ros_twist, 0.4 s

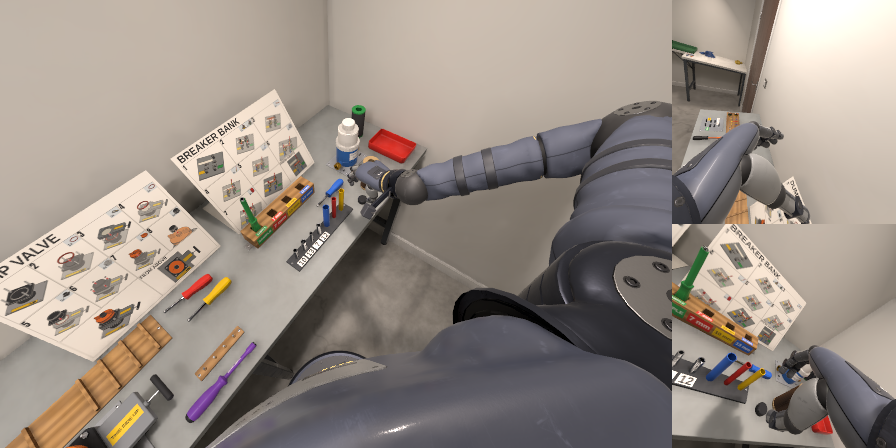R 527 -277 1051, 30 -6 -95, 92 27 27, 56, tips 15 11 125, 23 81 126, 6 83 126, -10 40 66, -21 39 60. L 398 403 1464, 74 40 -54, 48 -88 0, 96, tips 15 12 123, 21 -106 124, 4 -106 125, -13 -107 122, -28 -104 102. Base. Head -22 57. Camera 114 -27 1614, 50 -20 -84, -38 -92 0

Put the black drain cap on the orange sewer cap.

right_twist: {linear: {x: 0.105, y: -0.084, z: -0.012}, angular: {x: -0.40, y: 0.12, z: 0.93}}
right_gripper: {position: 0.041}
right_thumb: {thumb_x: 0.001, thumb_y: 0.016, thumb_z: -0.001}
right_index: {index_x: 0.000, index_y: -0.009, index_z: -0.001}
right_middle: {middle_x: 0.000, middle_y: -0.012, middle_z: -0.001}
right_ring: {ring_x: 0.000, ring_y: 0.000, ring_z: -0.004}
right_little: {little_x: -0.001, little_y: 0.002, little_z: -0.003}
left_twist: {linear: {x: 0.000, y: 0.000, z: 0.000}, angular: {x: 0.00, y: 0.00, z: 0.00}}
left_gripper: {position: 0.096}
left_thumb: {thumb_x: 0.000, thumb_y: 0.000, thumb_z: 0.000}
left_index: {index_x: 0.000, index_y: 0.000, index_z: 0.000}
left_middle: {middle_x: 0.000, middle_y: 0.000, middle_z: 0.000}
left_ring: {ring_x: 0.000, ring_y: 0.000, ring_z: 0.000}
left_little: {little_x: 0.000, little_y: 0.000, little_z: 0.000}
cmd_vel: {linear: {x: 0.000, y: 0.000}, angular: {z: 0.000}}
head: {pan: 0.00, tilt: 0.00}
